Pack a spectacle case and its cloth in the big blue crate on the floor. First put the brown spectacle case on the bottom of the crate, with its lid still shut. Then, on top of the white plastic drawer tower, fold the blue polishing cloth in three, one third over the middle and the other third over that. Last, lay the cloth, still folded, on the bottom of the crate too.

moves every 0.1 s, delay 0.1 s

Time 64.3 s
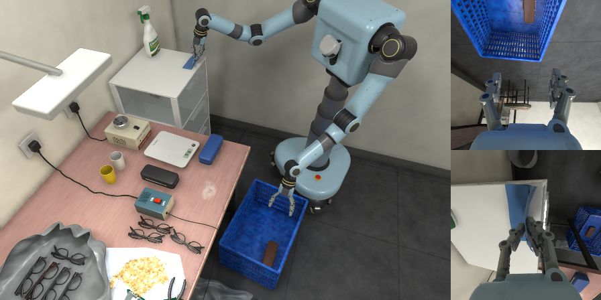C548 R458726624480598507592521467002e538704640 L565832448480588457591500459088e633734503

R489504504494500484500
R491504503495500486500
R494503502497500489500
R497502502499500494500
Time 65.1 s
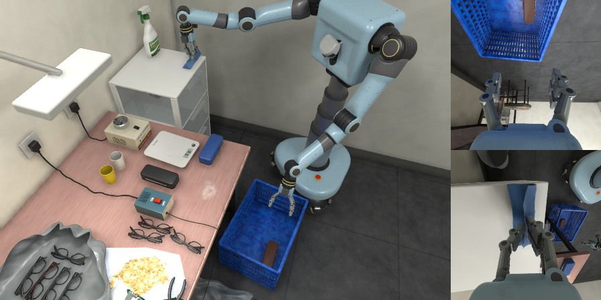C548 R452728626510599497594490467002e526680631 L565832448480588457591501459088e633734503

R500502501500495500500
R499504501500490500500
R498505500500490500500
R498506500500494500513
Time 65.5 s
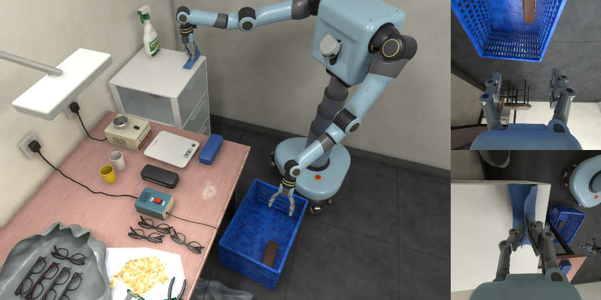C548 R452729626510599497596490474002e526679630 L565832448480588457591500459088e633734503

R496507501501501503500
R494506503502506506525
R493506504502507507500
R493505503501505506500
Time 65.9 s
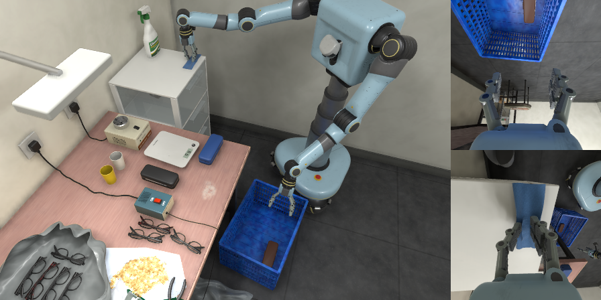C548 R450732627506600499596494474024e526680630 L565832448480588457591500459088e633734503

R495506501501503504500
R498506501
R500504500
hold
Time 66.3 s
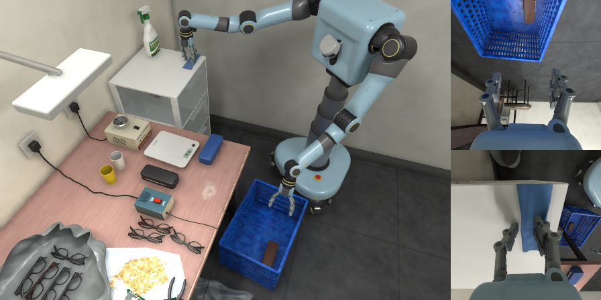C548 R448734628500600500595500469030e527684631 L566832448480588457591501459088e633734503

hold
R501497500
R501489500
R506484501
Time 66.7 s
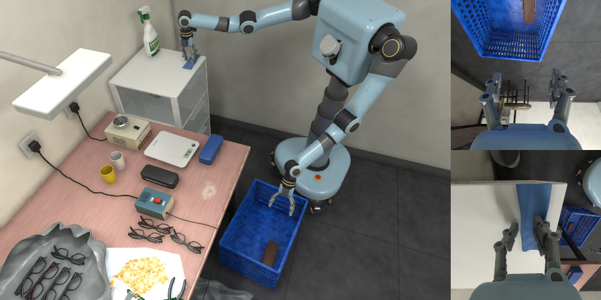C548 R448733627500600500595500469030e527684631 L565832448480588457591500459088e633734503

R511483501500501500500
R512488501500508500500
R508492500500516500506
R504497500499528500500
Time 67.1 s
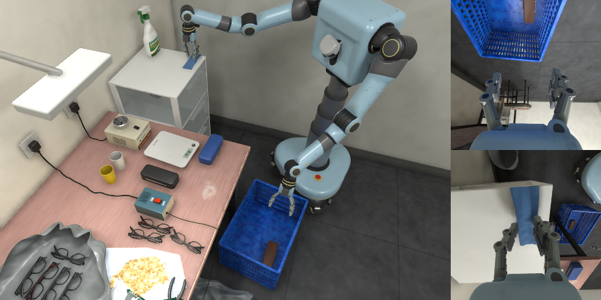C548 R452727628499600500592501462030e529688634 L565832448480588457591501459088e633734503

R502499500499538499511
R501499501500543499500
R500499500500544500506
R500499500500543500500
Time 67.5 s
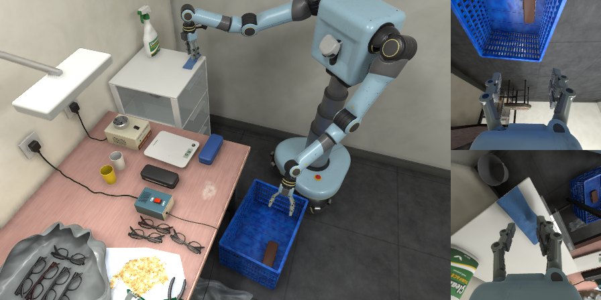C548 R452726628500600500557500418044e529689635 L565832448480588457591500459088e633734503

R501500500500543500507
R501500500500543500500
R501500500501542500500
R500499500500533500500
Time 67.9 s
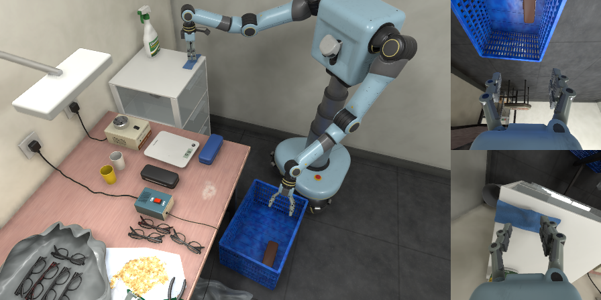C548 R452727628500600500496500400054e529689635 L565832448480588457591500459088e633734503

R500499500500522500500
R500499501500511500500
hold
hold
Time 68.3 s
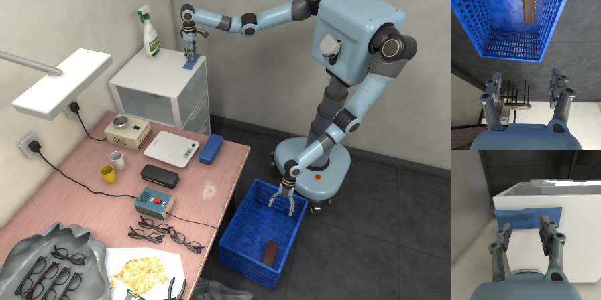C548 R452726628500600500468500405054e529688635 L565832448480588457591501459088e633734503

R501507500500500501500
R501515500
R501517500500500500500
R501514500
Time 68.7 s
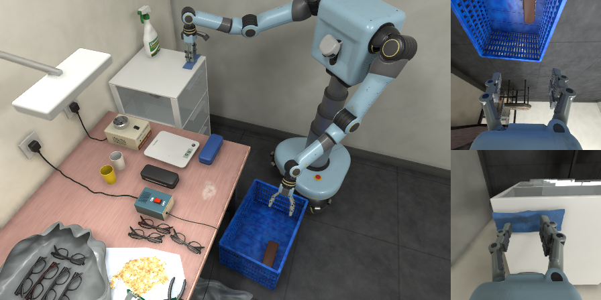C548 R452731628499600500468500405054e530690635 L565832448480588457591501459088e633734503

R501511500
R500508501500499500500
R499504502500493500500
R498505504500487500500
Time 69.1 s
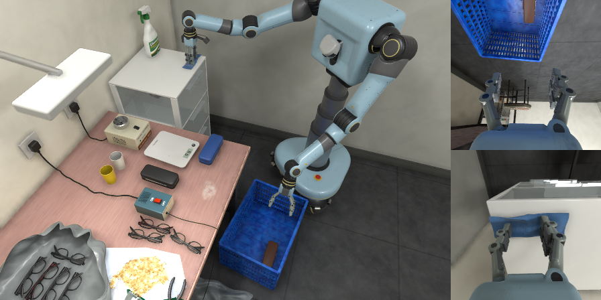C548 R452734628499600500470499405055e531692635 L566832448480588457591501459088e633734503

R498505505500483500500
R499504505500480500500
R500504503501472499497
R500504502501464499496
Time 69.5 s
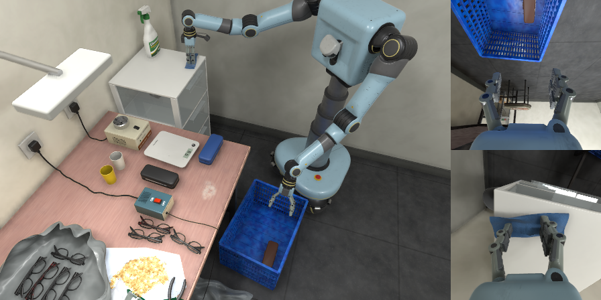C548 R452734629499600499497499400054e530691636 L566832448480588457591501459088e633734503

R500505501500460500500
R500505501500459500500
R501505501501459499500
R501505500501460499500
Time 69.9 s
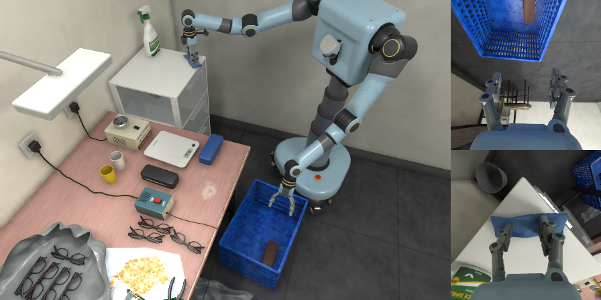C548 R451734630499600499553500415051e530690636 L566832448480588457591501459088e633734503

R501505501500460500500
R501505501500461500500
R500505502500468499500
R499505502500477499500
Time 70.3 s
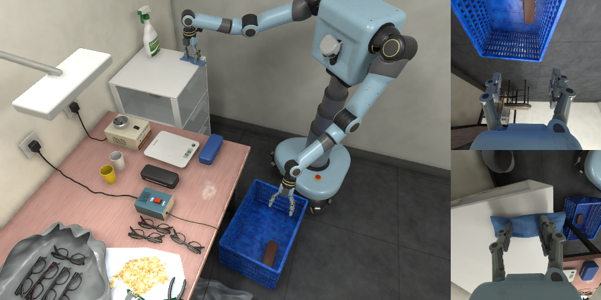C548 R452734630500600499590500457051e530690636 L566832448480588457591501459088e633734503

R500505502501488500500
hold
R500505501500499500500
hold
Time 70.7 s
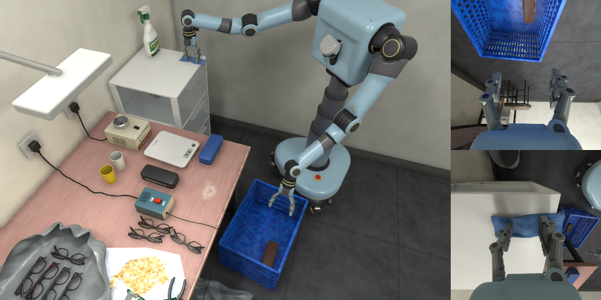C548 R451734630500600500596500471051e530690635 L566832448480588457591501459088e633734503

hold
R501505501500500500505
hold
hold
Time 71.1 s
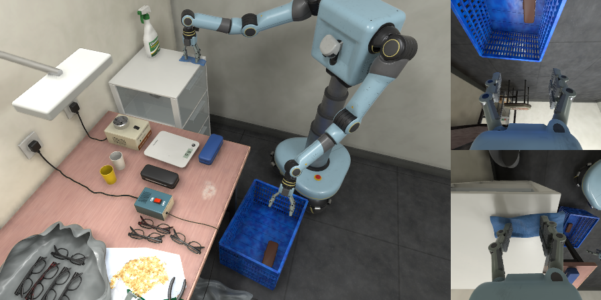C548 R451734630500600499596500471056e530690635 L566832448480588457591501459088e633734503

hold
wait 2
R502503500
R502496500
R501488501501500501500
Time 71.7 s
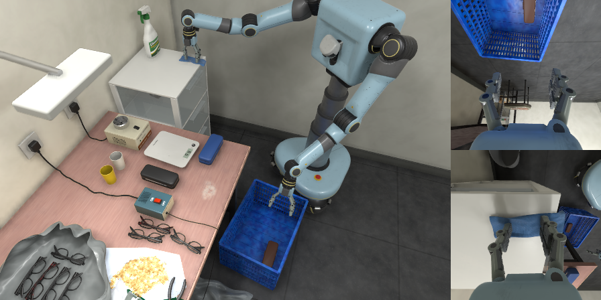C548 R451734630500600499596500471056e530690636 L566832448480588457591501459088e633734503

R504483499502501506500
R509483497504501511500
R513488496505501514500
R514492495506502517500
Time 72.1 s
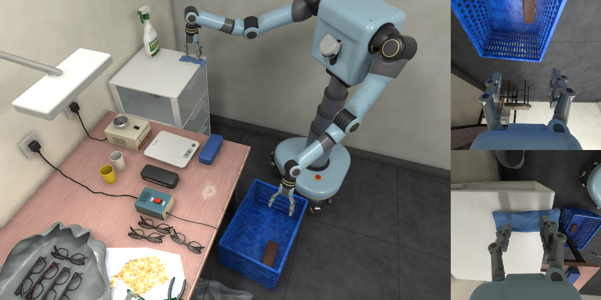C548 R453728629491600503595509471056e533696639 L565832448480588457591501459088e633734503

R515494495506502518500
R515494495506501517500
R514494495506501517500
R514496495506502518500
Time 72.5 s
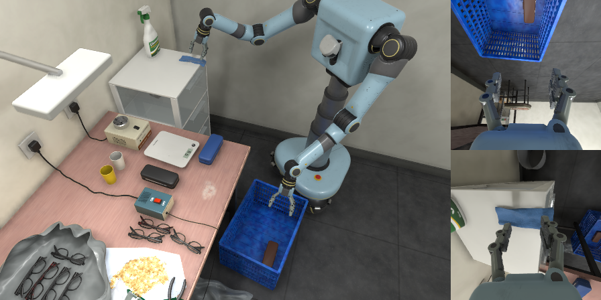C548 R459725627466593512589536471056e544709647 L565832448480588457591501459088e633734503

R514498495506501518500
R514500495506500517503
R513501495506500517503
R512503495506500518500
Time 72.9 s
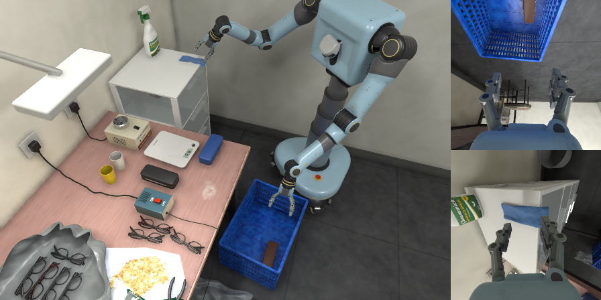C548 R466724625443579521575561474056e556719651 L565832448480588457591501459088e633734503

R512504495506500518500
R512506496507500518500
R509511497507500518500
R505516499506500517500
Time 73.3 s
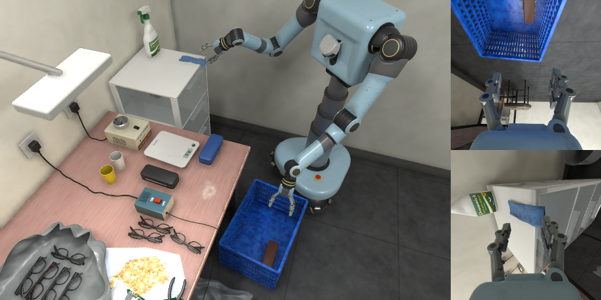C548 R471726623424559527556581480059e570729650 L565832448480588457591501459088e633734503

R497519501505500514500
R490519504504500511500
R486513505502500506500
R486505505
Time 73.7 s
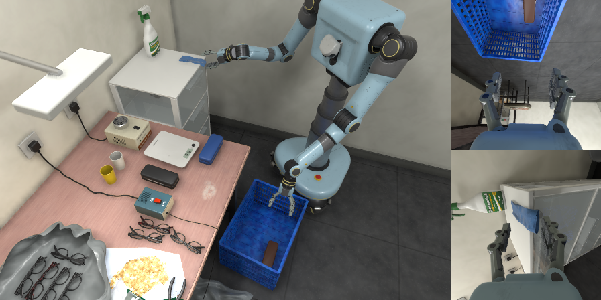C548 R470733623413539531537592487059e583735647 L565832448480588457591501459088e633734503

R491500504
hold
R500499500
hold
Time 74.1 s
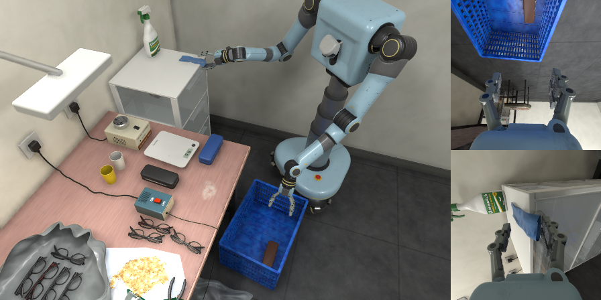C548 R466734625413538532535593487059e581734648 L565832448480588457591501459088e633734503

hold
hold
R499500501500500500495
R498500501500500500476
R500500500
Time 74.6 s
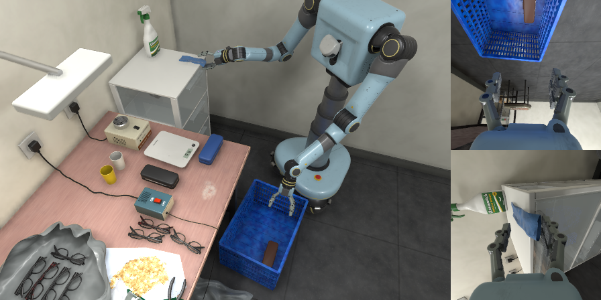C548 R466734625413538532536593487059e581734647 L565832448480588457591501459088e633734503

R503499499500500500463
R506500499
R506500499
R504500500
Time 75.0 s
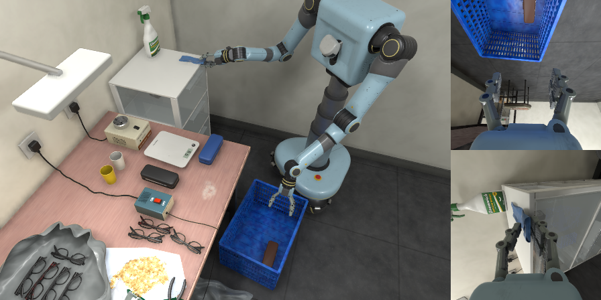C548 R466734625413538532536593487015e581735647 L565832448480588457591501459088e633734503

hold
hold
R500500500500500500485
hold
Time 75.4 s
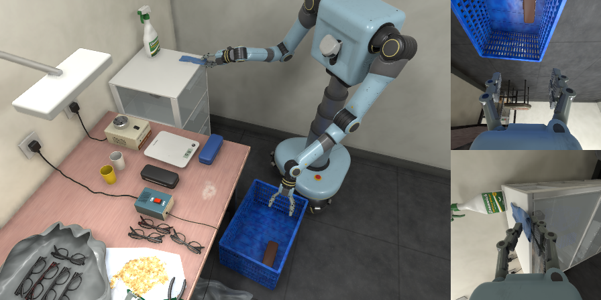C548 R467735625413538532536593487015e582735648 L565832448480588457591501459088e633734503

hold
hold
hold
hold
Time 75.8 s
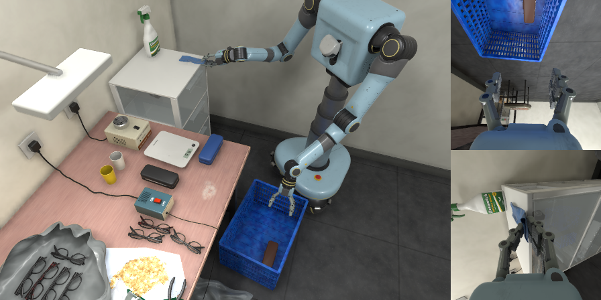C548 R467735625413538532536593487003e582735648 L565832448480588457591501459088e633734503

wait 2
R498492501500498499500 L499493501500502502497
R495483501500495498500 L498483502501504504493
R491469502499491496500 L496470504501506508500
R488458503498489494500 L494459505501509511494
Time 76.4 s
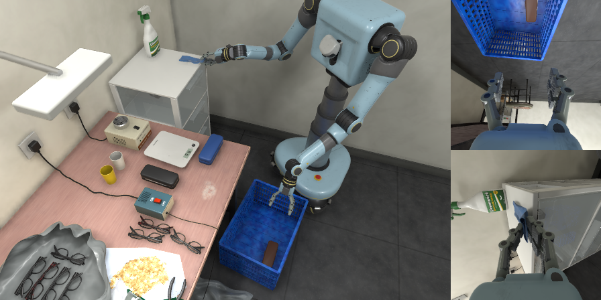C548 R466731625412539529537592489003e580733650 L565828448477588458590503457081e638736504

R487452502498487492500 L493452506501510513500
R488452499499485492500 L492450506502511514493
R492458493499484494500 L492450506502511514500
R497467486499484495500 L492449507501511514493
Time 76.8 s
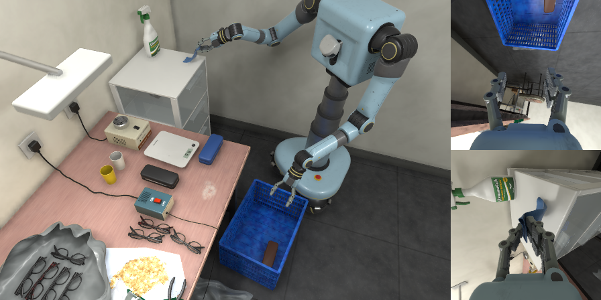C548 R461712625413548511548587495003e565718666 L562809451456583465581520445069e654740508

R502476479499483498500 L492449508501512514500
R506483475499482500500 L492450510502512514494
R510489470498482501500 L492452511502511513500
R512492467498481502500 L492457512502510513500
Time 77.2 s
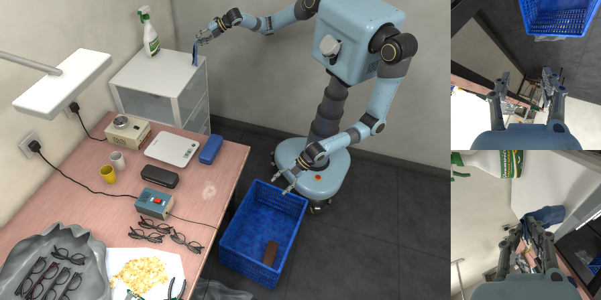C548 R461701617415552489551586507003e559708674 L559787454435572475565536433057e666741506

R514494465499481502500 L492467511506509512500
R515495464499481501500 L494477510511509510500
R515495462499481501500 L495482508513508509500
R515494463499481502500 L496482508514508509500
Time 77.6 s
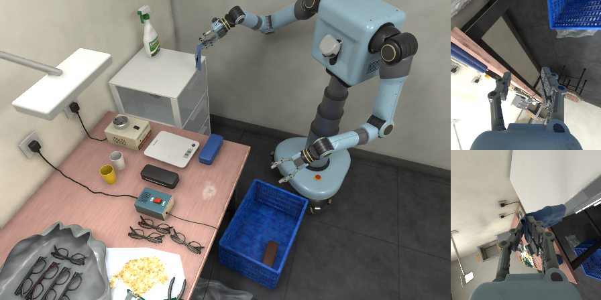C548 R467698602421550465546587519003e559708674 L556773459422562491549551430057e671739500

R515495463498481502500 L496482509514508509500
R515495464498481501500 L496483509514508509500
R515495464499482501500 L496483509514508509500
R516495464499482502500 L496482510513508509500
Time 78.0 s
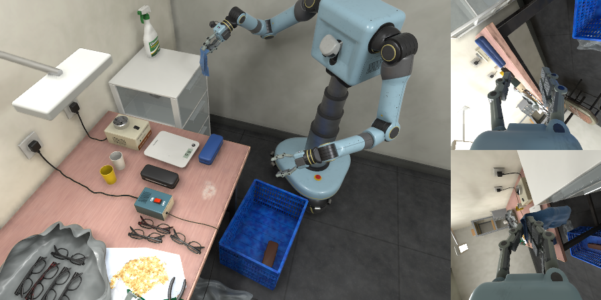C548 R474696586432547443537588529003e558712668 L554765463415551512534570437057e674737492

R516495464499481502500 L496482510513508509500
R517494465499481501500 L496483510513508509500
R518495466499482501500 L496483511514508509500
R519495467498482501500 L496483511514508509500
